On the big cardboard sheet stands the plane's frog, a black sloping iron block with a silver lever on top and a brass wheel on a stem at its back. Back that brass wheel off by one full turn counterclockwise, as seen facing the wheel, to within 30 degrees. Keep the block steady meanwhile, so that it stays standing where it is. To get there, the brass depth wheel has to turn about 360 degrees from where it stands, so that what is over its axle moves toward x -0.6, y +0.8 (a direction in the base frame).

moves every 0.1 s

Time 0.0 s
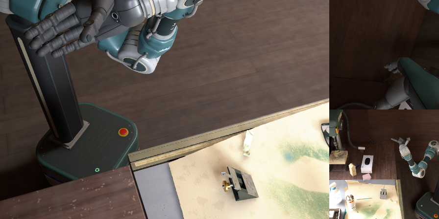C552 R467591354452494413418539542096t515488623i521606624m504606625r487607622l472604602e490656419

R499499502
Rm500498500
Ri498500500m500481499r500489501l500498501
Ri496500500m500456485r500458494l502476507
Ri495500500m502445462r502437467l506446496
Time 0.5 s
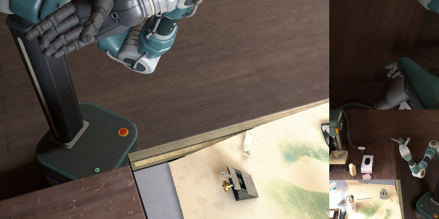C552 R467591354452494413418539542086t515488623i518605624m504572617r487577620l473589608e490656419

Rm502459456r503449447l507439468
Ri498500500m502482469r502477457l505461455
Rl501489465
Rm500499494r500500496l500501484
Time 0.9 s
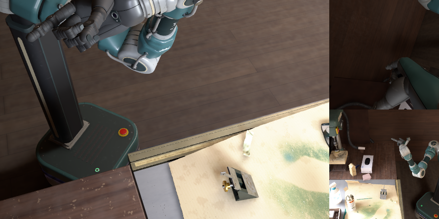C552 R467590354452494413418539542072t515488623i516605624m506543578r490540571l478538564e490656419

Rm500500495r500500498l500501494
R500500502r500501495
Rr500501496l501500498e499500500
Rr500500498e498499501
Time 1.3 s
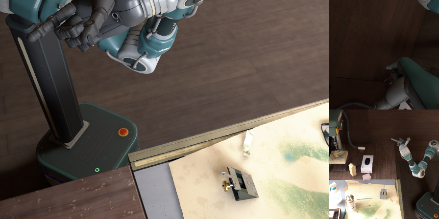C552 R467591354452494413418539542072t515488623i515605624m506543574r490540567l479539560e490656419

R499500502r500500499e497498502
Re497498503
Re496498504
Re495496504
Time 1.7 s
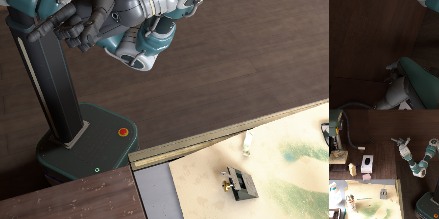C552 R467591354452494413418539542072t515488623i515605624m506543574r490540566l479539559e489655420

Re494495505
Re494495505
Re494495505
Re494494505
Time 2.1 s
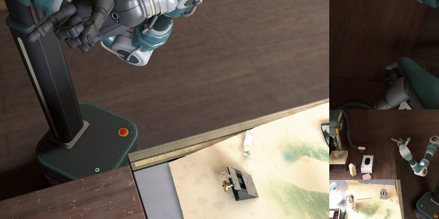C552 R467591354452494412418539542072t515488623i515605624m506543574r490540566l479539559e487653423

Re494493505
Re493493505
Re493492505
R499499501e494492505
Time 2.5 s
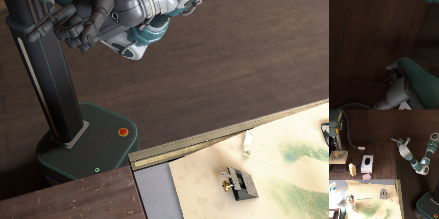C552 R467591354452494413418539542072t515488623i515605624m506543574r490540566l479539559e484650425

Re495493504
Re496494503
R500499502e497495502
Re498496501
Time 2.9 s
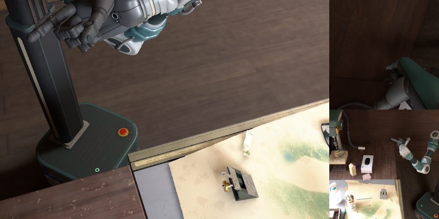C552 R467591354452494413418539542072t515488623i515605624m506543574r490540566l479539559e482648427

R499498502
hold
hold
hold
R502504502495496502500t500503501i500498501e489512496
